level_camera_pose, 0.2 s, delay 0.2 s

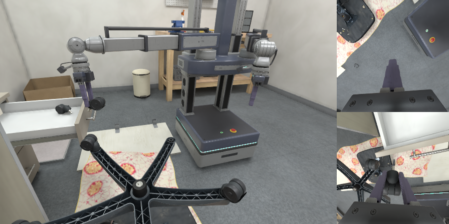R -345 317 696, 10 99 -13, 5 13 99, 35. L 398 319 736, 0 100 0, 31 0 95, 0. Camera 956, 1 45 89, 100 -2 0
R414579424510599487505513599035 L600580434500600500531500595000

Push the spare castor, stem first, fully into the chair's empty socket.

R440577418525595484511514598000
